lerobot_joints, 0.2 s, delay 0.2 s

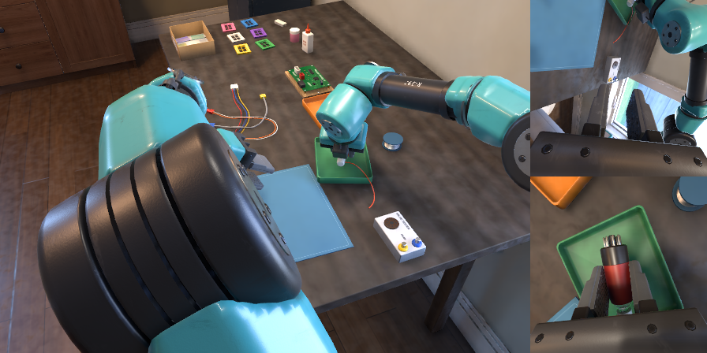R joints -5 74 38 130 -55 65, 887 -149 49, 39 -32 -86, -64 -77 0, 27. L joints -3 46 73 38 59 -14, 727 124 215, 9 -79 -61, 1 -61 79, 24. Camera 222 302 708, 68 -26 -69, -39 -92 -4
{"right_j1.pos": -4.5, "right_j2.pos": 73.8, "right_j3.pos": 37.9, "right_j4.pos": 129.8, "right_j5.pos": -55.0, "right_j6.pos": 64.8, "right_grip.pos": 29, "left_j1.pos": -2.7, "left_j2.pos": 45.9, "left_j3.pos": 72.9, "left_j4.pos": 37.6, "left_j5.pos": 59.5, "left_j6.pos": -14.1, "left_grip.pos": 26}

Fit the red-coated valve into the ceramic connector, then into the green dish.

{"right_j1.pos": -4.0, "right_j2.pos": 75.3, "right_j3.pos": 37.5, "right_j4.pos": 129.3, "right_j5.pos": -53.7, "right_j6.pos": 65.0, "right_grip.pos": 0, "left_j1.pos": -2.7, "left_j2.pos": 45.9, "left_j3.pos": 72.9, "left_j4.pos": 37.6, "left_j5.pos": 59.5, "left_j6.pos": -14.1, "left_grip.pos": 26}
